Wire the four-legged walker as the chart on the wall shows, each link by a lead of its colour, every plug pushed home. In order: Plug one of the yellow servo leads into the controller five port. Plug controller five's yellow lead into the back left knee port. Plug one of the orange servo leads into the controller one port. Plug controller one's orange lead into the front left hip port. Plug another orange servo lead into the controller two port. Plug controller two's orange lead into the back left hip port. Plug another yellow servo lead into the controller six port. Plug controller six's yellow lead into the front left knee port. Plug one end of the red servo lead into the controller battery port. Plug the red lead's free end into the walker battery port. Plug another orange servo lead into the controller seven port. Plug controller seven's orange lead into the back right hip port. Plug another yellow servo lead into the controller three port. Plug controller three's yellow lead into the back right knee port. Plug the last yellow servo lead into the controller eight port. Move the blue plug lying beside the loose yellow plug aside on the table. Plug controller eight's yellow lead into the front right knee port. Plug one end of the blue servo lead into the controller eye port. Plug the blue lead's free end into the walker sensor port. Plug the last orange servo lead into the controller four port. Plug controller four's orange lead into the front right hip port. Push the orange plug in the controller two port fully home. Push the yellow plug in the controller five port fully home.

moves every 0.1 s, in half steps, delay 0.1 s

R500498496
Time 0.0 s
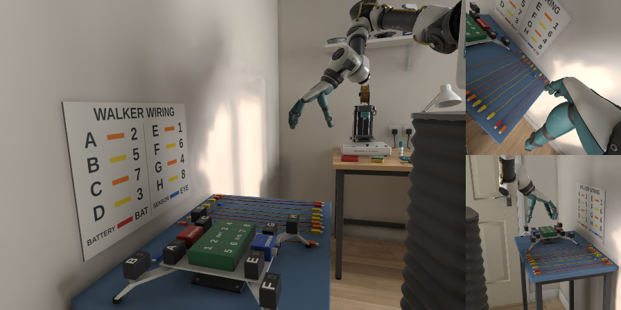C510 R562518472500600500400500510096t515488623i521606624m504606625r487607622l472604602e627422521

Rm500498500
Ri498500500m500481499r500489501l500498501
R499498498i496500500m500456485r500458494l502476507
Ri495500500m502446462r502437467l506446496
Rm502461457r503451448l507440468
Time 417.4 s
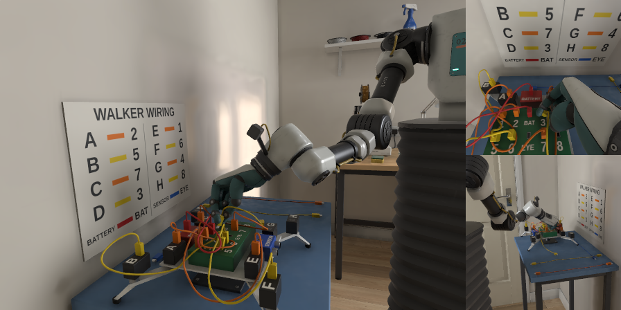C510 R487560388463582457424499565000t496548617i519540620m507545563r490543556l478542551e591522437

R497496507502498500500
Rt521520494i502489493
Rt520515496i502493496
Rt518505501i499505503m500499500l500500499
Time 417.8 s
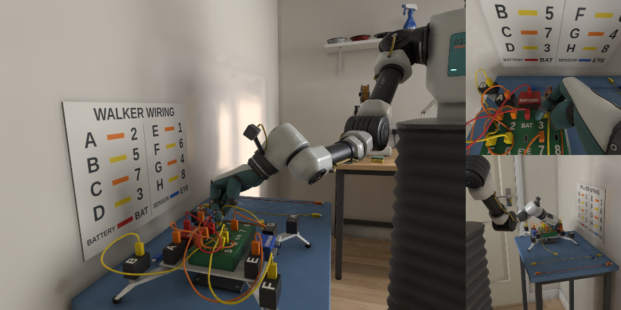C510 R486561390464583458423499564000t502556615i521527612m507547562r490543556l478542551e591522438

Rt511498503i497514509
Rt509496503i497515509
Ri498509506
R502496500t506502500i499503502l501500500
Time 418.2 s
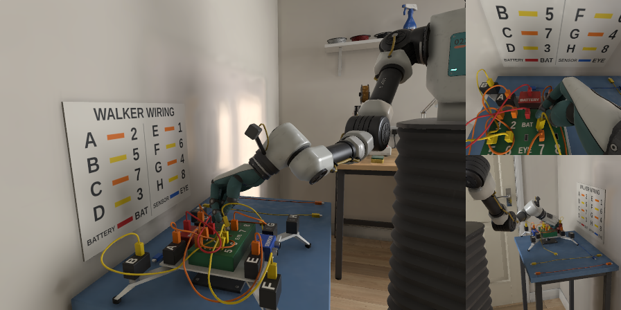C510 R487560389464583457423499564000t510554618i520534617m507546563r490543555l478542550e591522438

Rt507505498i500499500
Rt506487506i497515507m500498511r500497511l501497509
Rt506489506i497515508
Rt506492506
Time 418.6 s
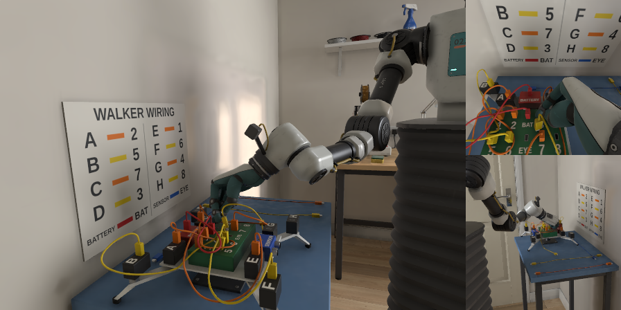C510 R486560389464583457423499564000t509550620i519537619m507544569r490540562l478540555e591522438

Rt507496504i498510505
Rt507497503i499507503
Rt509504498i501496498m500499500r500500499
Rt508494502i498509503
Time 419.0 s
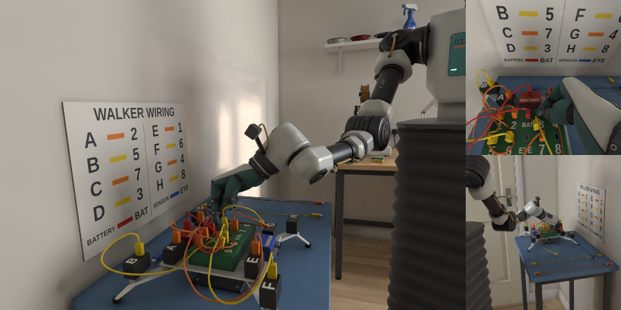C510 R486560389464583457423499564000t508550622i519541622m507544574r490540566l478539559e591522438

Rt507493502i499510504
Rt506498501i499506503l501500499
Ri500505502m500500498r500501498l501501498
Rt506494502i500509503
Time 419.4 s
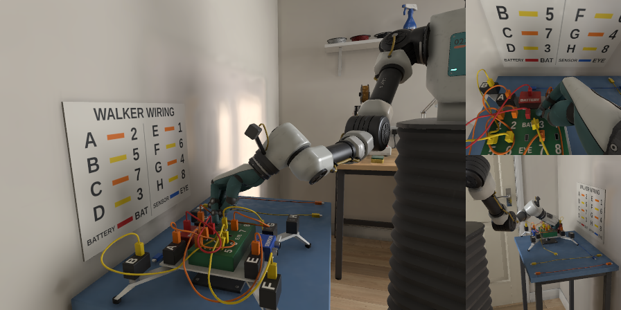C510 R486560389464583457423499564000t508549621i519542622m507543573r490540565l479539559e591522438

Rt505494502m500500499r500500499
Rm500500501r500500501l500499501
Ri500509503
Rm500500502r500500502l500499502
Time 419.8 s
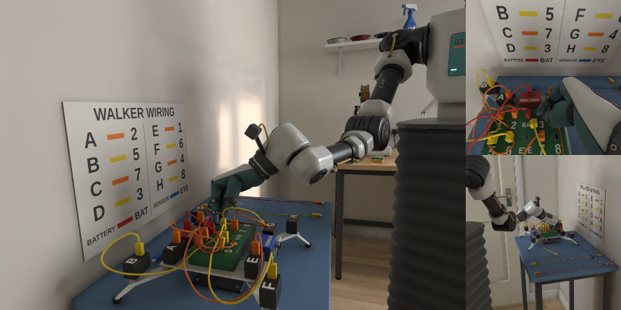C510 R486560389464583457423499564000t508547622i519542622m507543573r490540564l479539558e591522438

Rl500500501
Rt504495502i500509503
Ri501509503
hold
Ri501508503
hold
Rt503497501
hold
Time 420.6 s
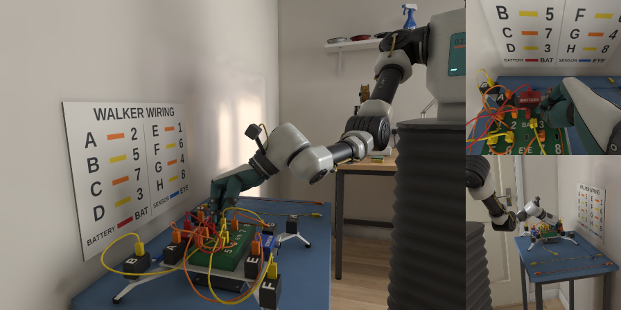C510 R486560389464583457423499564000t509546622i520546624m507543574r490540566l478539559e591522438

hold
Rt503498501i501503501
Rt502499501i501502501m500500499r500500499
Rt502498501l500500499
Ri500503501
Rt502499500i500502500
Rt502500500i500501500m500500499r500500499l501500499
Rt502501500i500499500m500500498r500500498l501501498
R503486503m500500497r500500497
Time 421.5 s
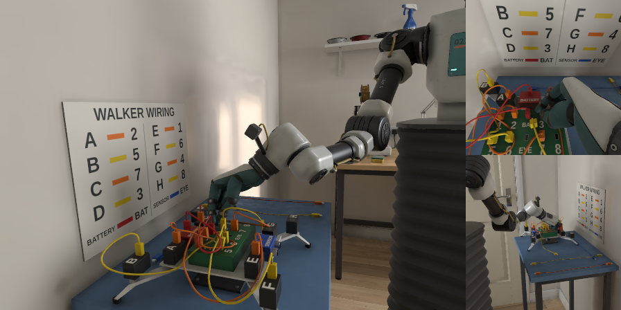C510 R486560389464583457423499564000t509546622i521547624m507544573r490540564l479539558e591522438

R501476506m500500497l500501498
R501478504r500501498
Rt502499501i500502501r500501499
Rt502498501m500500501r500500501l500499501
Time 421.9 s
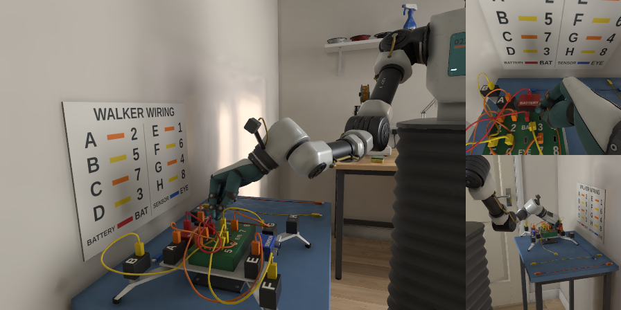C510 R486558390464583457423499564000t509545622i521547625m507544570r490541562l478540556e591522438

Rt502497501i500503501m500500502r500500502l500499502
Rt502497501i500504501m500500503r500499503
Rm500500503l501500502
Ri500503501
Rr500500501
Rt502499500
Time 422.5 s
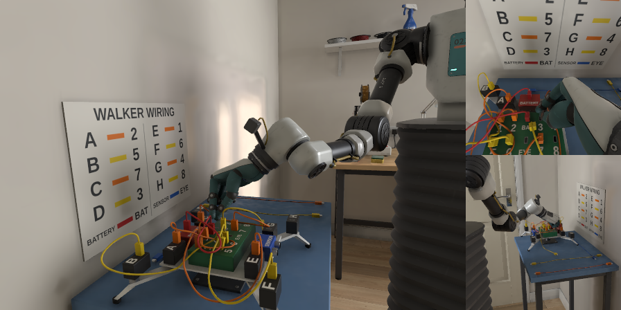C510 R486558390464583457423499564000t509544623i521549625m507543573r490540565l479539559e591522438

Rt502498501
Rt502494501i500505501m500500501l500500501
Rt502488501i499511501r500500501
Rt502487500i498514500
Ri498515501
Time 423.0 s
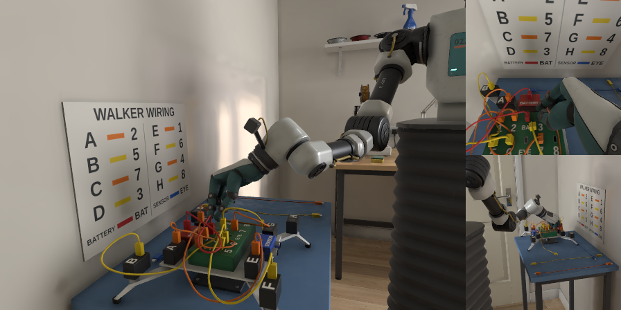C510 R486558390464583457423499564000t511538624i520552626m507543574r490540566l479539559e591522438

Rt501496500i498508499
Ri498503499
Rt501500501i497500499
Ri497500499
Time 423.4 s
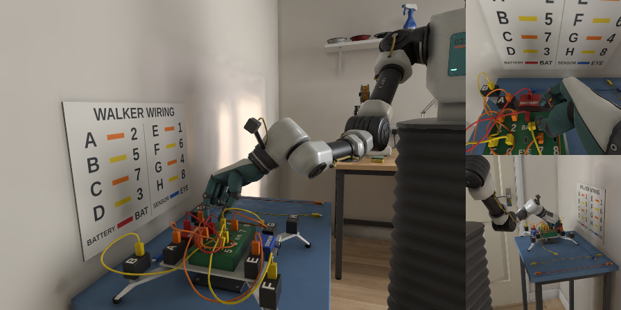C510 R486558390464583457423499564010t513529624i518565626m507543574r490540566l479539560e591522438

Rt501500500
R503492503t501500500i498500499
R506484509t502500500
R510472516500498500500i499500500
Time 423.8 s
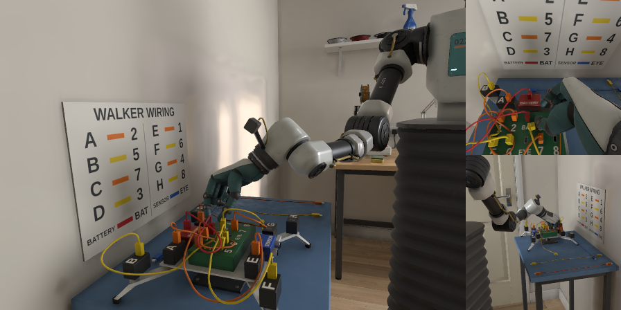C510 R486557390464583457423499564010t514529624i515564625m507543574r490540566l479539560e591522438

R516460525500490498500
R521452532501484496500i500500501
R527448537503478493500
R529448537502474491500
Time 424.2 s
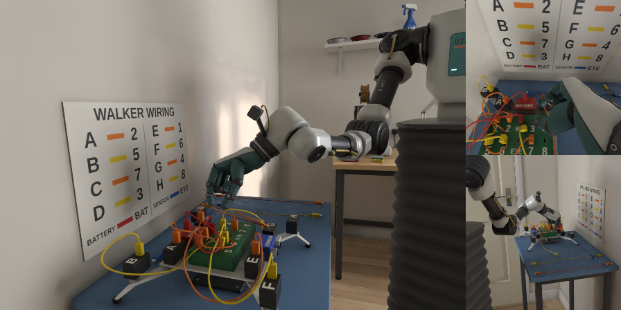C510 R489551394467583455419500559010t515529624i515565625m507544574r490540566l479539560e593526443

R529446539504470491500
R533446538504466491500
R533446536505466493500
R535446537503466497500
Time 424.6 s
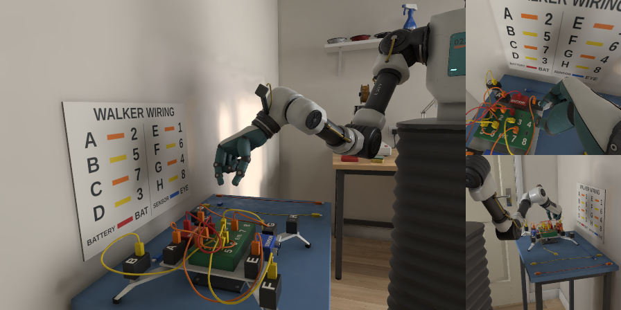C510 R496540403484586452408504539010t515529624i515564626m507544574r490540566l479539560e591530455

R537444539502464502500
R540444540501464506500
R540440542498466511500
R542436542496468511500
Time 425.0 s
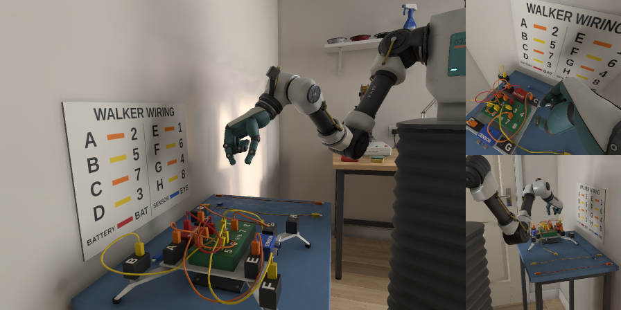C510 R502531410493587451402503519010t515529624i515564626m507544574r490540566l479539560e589531465

R544430541496470509500
R542432534497476507500
R534440523498486502500
R523456513500494500500
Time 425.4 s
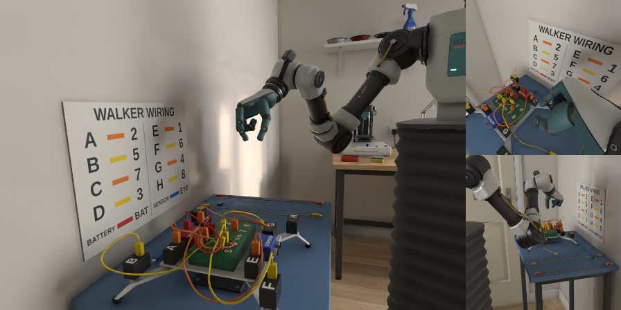C510 R512516419497586448400495497010t515529624i515564626m507544574r490540566l479539560e583526489

hold
R504490499
hold
hold
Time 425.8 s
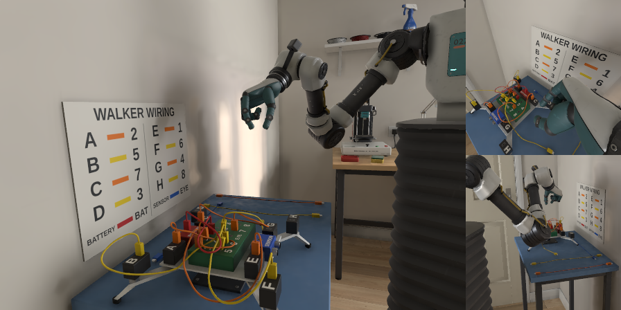C510 R514513420498586448400495496010t515529624i515564626m507544574r490540566l479539560e581525491

hold
hold
B502501501
B509502503
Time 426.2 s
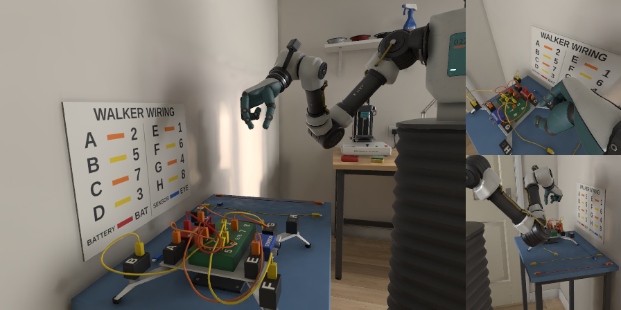C510 R513512420498586448400495496010t515529624i515564626m507544574r490540566l479539560e581525491

B519505507
B529508511
B537511515
B542513517
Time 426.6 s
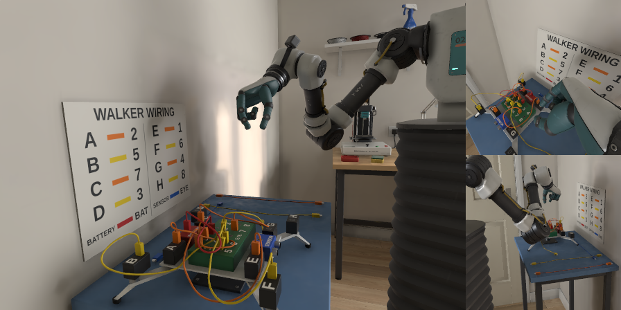C510 R509512406500585448400495493010t515529624i515564626m507544574r490540566l479539560e574525478

B544513517
B544513517
B542512516
B535510514
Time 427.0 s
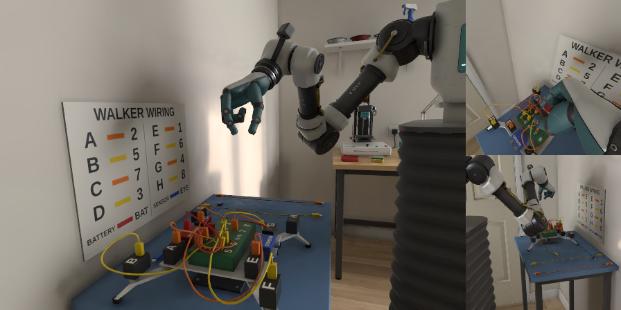C510 R501513384502586448401496489010t515529624i515564626m507544574r490540566l479539560e566525463

B526507510
B516505506
hold
hold
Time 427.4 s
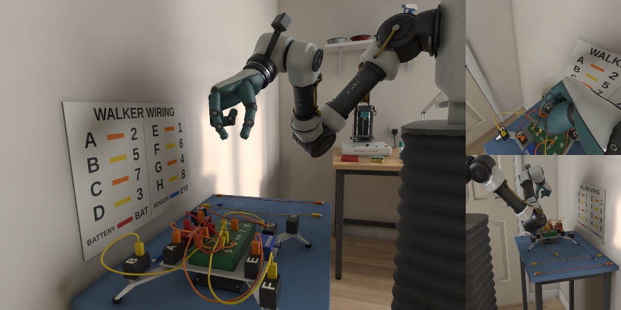C510 R498513371504586449401496486010t515529624i515564626m507544574r490540566l479539560e559525451

hold
hold
hold
hold
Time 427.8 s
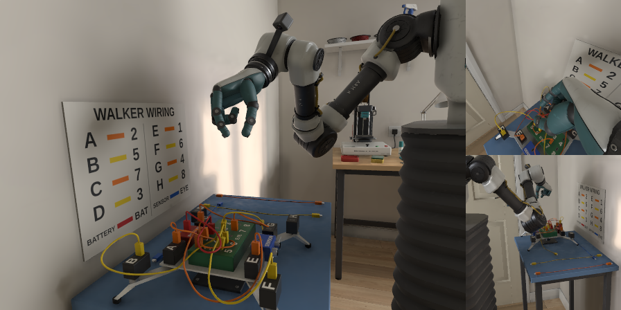C510 R498512372503586448401495486010t515529624i515564626m507544574r490540566l479539560e559525450

hold
hold
hold
R497512506500494500500t500501500
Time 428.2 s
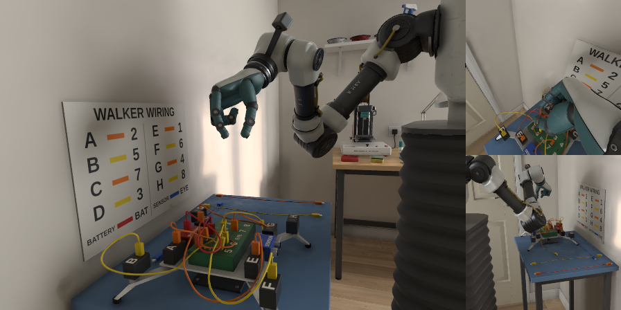C510 R498513371503586448401496486010t515529624i515564626m507544574r490540566l479539560e559525450

R489530509502488500500
R483538512504476500500
R485534512504468500500
R485530512506462499500
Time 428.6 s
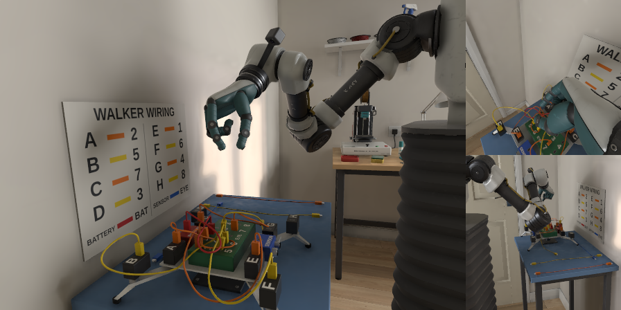C510 R496519374510587451403496475009t515530624i515564626m507544574r490540566l479539560e557522458

R487528510506462499500
R489524507506462499500
R489522507506462501500
R489522507506462501500
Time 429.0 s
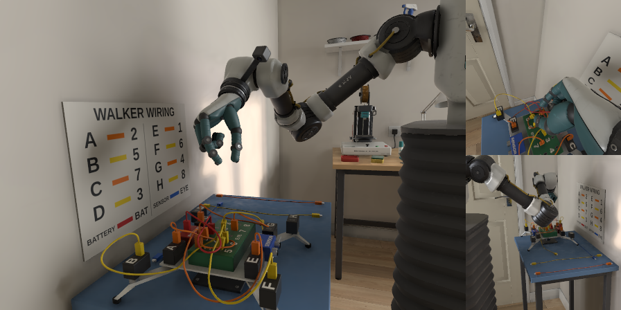C510 R493525376523588459413499450009t515530624i515564626m507544574r490540566l479539560e553514465

R491522507504462502500
R493520507504464500500
R493520509504464502500
R493520507502464502500
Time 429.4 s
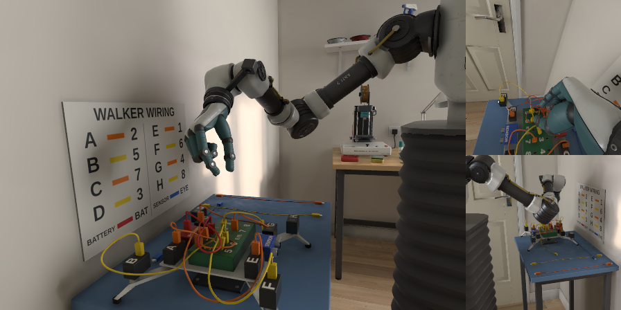C510 R491530378532590469430501429009t515530624i515564626m507544574r490540566l479539560e550512463

R495522509502464502500
R495524509500462502500
R495524511500462502500
R495526511500462500500
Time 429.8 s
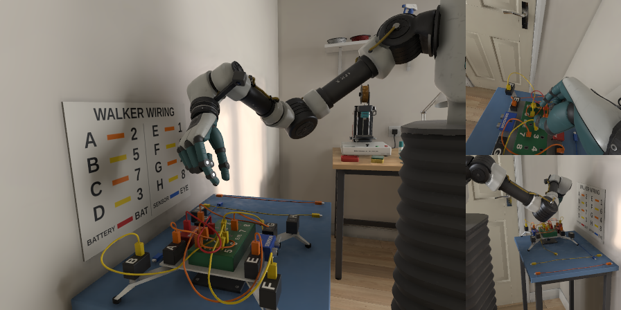C510 R490536380538590479450500413009t515530624i515564626m507544574r490540566l479539560e547511457

R495528511500462500500
R497534508500462500500
R499536508500464502500
R503532506500476502500
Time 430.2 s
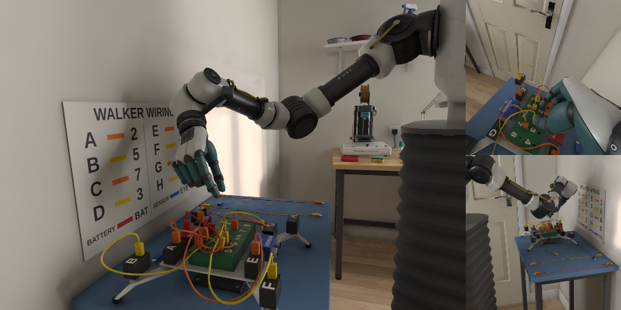C510 R489544383542590490478500403009t515530624i515564626m507544574r490540566l479539560e544509444

R504526503500488500500
R504514503
R504504502
R502498502500500502500
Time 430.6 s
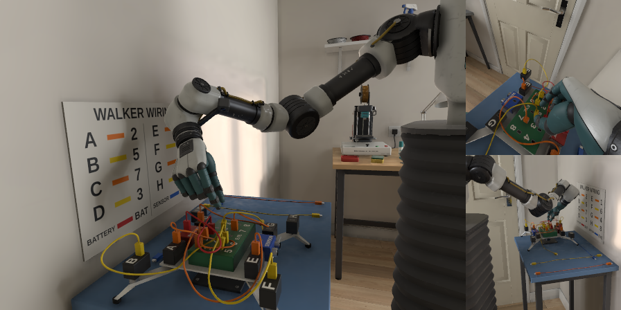C510 R489548384543590493483500401009t515530624i515564626m507544574r490540566l479539560e544509442

hold
hold
R507508495511502505500t500498500i500502499
R511520491519504508500
R514528486523506509500
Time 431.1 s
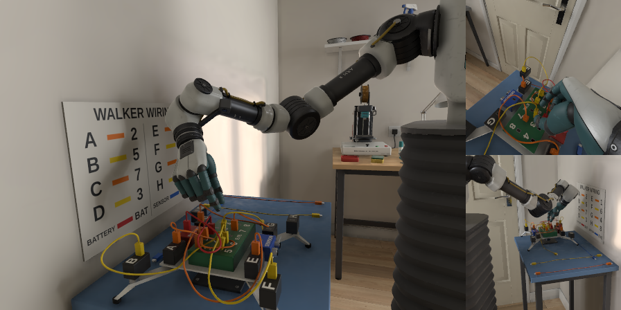C510 R489549383541591496482504402010t515529624i515565625m507544574r490540566l479539560e544510441

R512526486521504510500t500499500
R509524493515502508500
R508520499
R504516502
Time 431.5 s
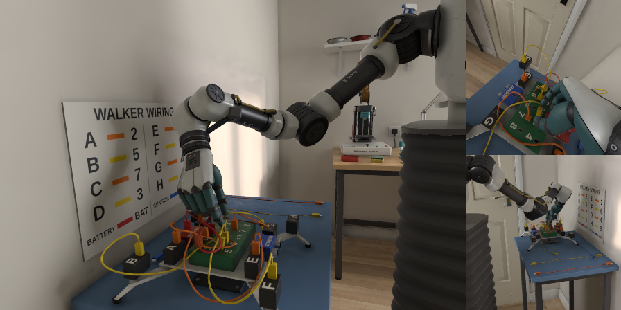C510 R490556382536593507479515403012t515528624i515566625m507544574r490540566l479539560e547514436

R504510502500500500500
R504504502
hold
hold
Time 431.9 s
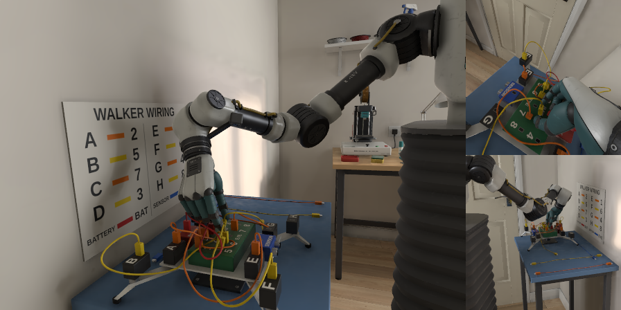C510 R491558382536593507479515403012t515528624i515566625m507544574r490540566l479539560e548515436

Rm499500500
R502496500
hold
hold
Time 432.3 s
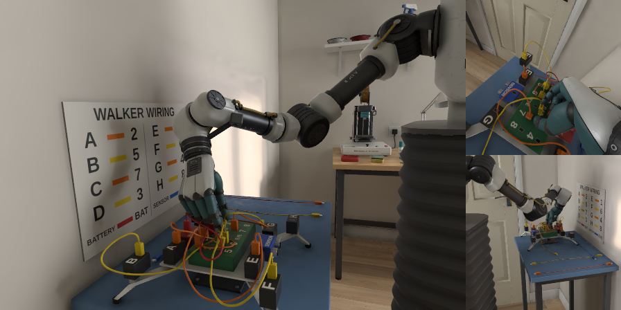C510 R491558382536593507479515403012t515528624i515566625m506544574r490540566l479539560e548515436

Rt500501500i500501500
Rt500505500i500497500
R502494498
Rt500504500
Rt500504500i500497500
Rt500504500i500497500
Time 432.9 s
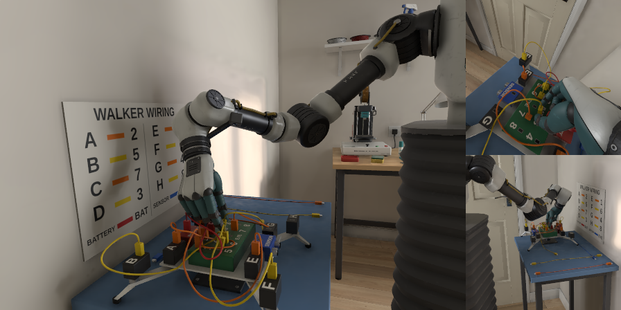C510 R490558381536593507479515403006t515533624i516564625m506543574r490540566l479539560e548515436

Rt500504500i500497500
Rt500504500i500496500
Rt500503499i500498499
Rt500509497i501491497m500500498r500500498l500500498
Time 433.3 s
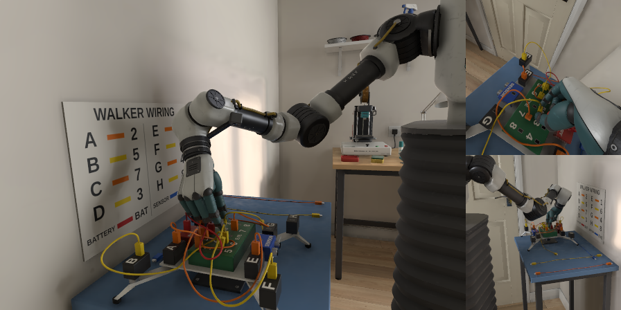C510 R490558381536593507479515403002t515536625i516562625m506543574r490540566l479539560e548515436

Rt501516494i502485495m501500497r500500497
Rt501516494i502484495r500500497l501500497
Rm500500497r500500497
Rm500500497r500500497l501501498
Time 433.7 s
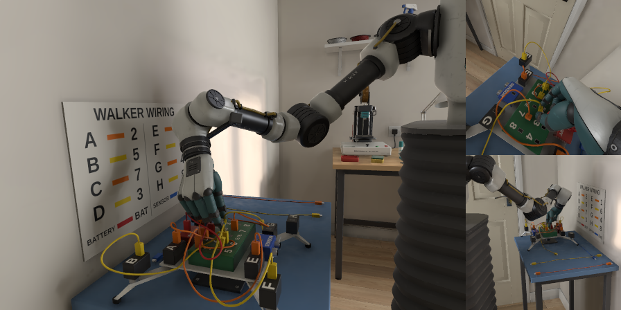C510 R490558381536593507479515403000t515537624i516560625m507544572r490540564l479539557e548515436

Rm500500497r500500497l500500498
R504494502m500500497r500500497l500500498
R504484502
R502470502500502500500m500500497r500501497l500501498
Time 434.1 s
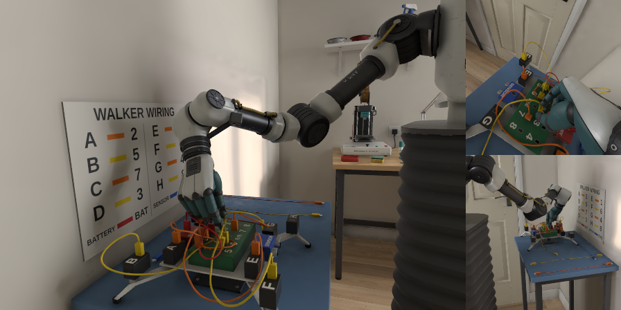C510 R491558382536593507479515403000t515537624i516560625m507544568r490540560l479540554e548515436

R502452504498508500500
R503442508496518502500m500500497l500501498
R503444510497528504500
R503450510495534505500m500501498r500501499
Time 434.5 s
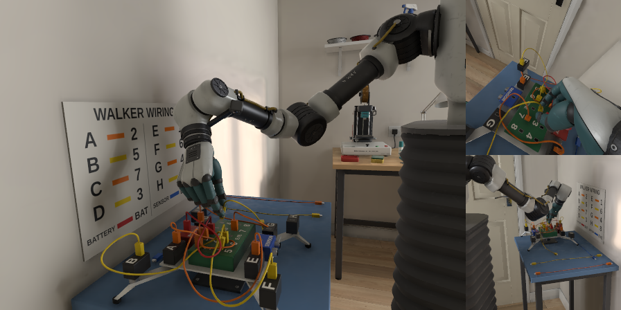C510 R490550382535593504474514405000t515537624i516560625m507544565r490541557l478541552e547514441

R505458509494538503500
R505462509494538503500
R505464507494538503500r499501499l500501499
R505464507495538505500
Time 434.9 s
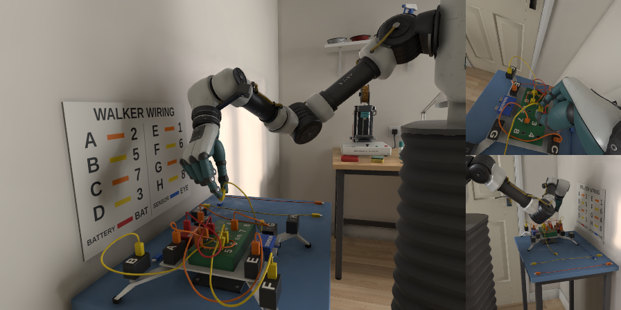C510 R491542384532594492450510414000t515538624i516560625m507545563r490541557l478541552e549514454

R505466509495538505500
R505468509494536503500
R505470509494536503500
R505472509494536503500
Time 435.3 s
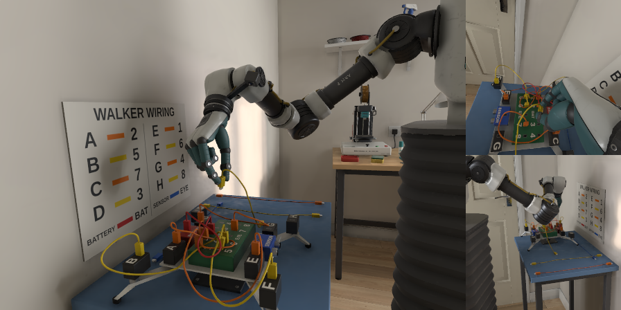C510 R491535385526595481429505430000t515538624i516560625m507545563r490542556l478542551e551512465

R505474511492536503500
R503478512492534503500
R501492512492534503500
R499508510492536503500
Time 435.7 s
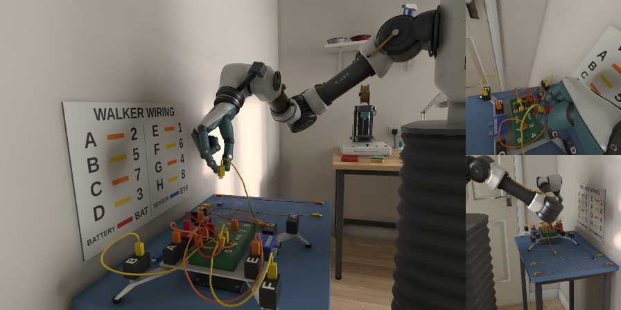C510 R491531387518594471414501449000t515538624i516560625m507545563r490542556l478542551e552508475

R499520506490538503500
R500524504488536503500
R500526502489536505500
R502526502491536505500
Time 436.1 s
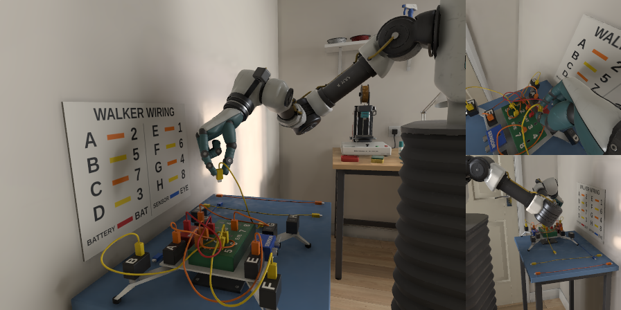C510 R490535389506591460403495476000t515538624i516560625m507545563r490542556l478542551e559514477

R502528502491536505500
R502528500491536505500
R500530500491538507500
R500530500491538507500
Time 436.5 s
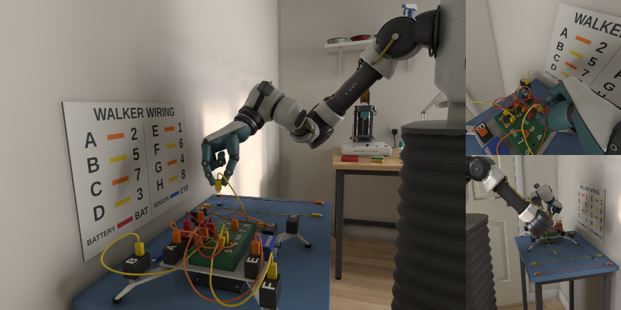C510 R489540389491588454400491502000t515538624i516560625m507545563r490542556l478542551e569527469

R502532500491536507500
R502534498489536507500
R502538498491538507500
R502538498493534505500
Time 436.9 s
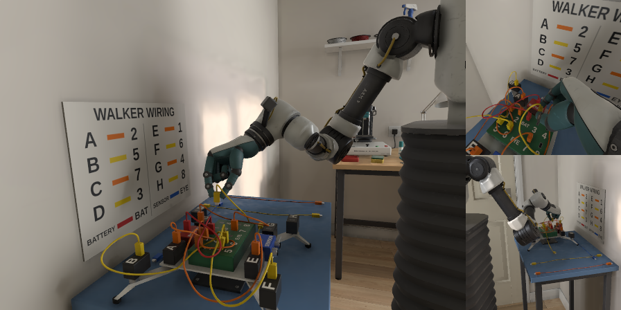C510 R489546389477585452404488525000t515538624i516560625m507545563r490542556l478542551e578534461

R502534498494522503500
R502526498
R502514500
hold
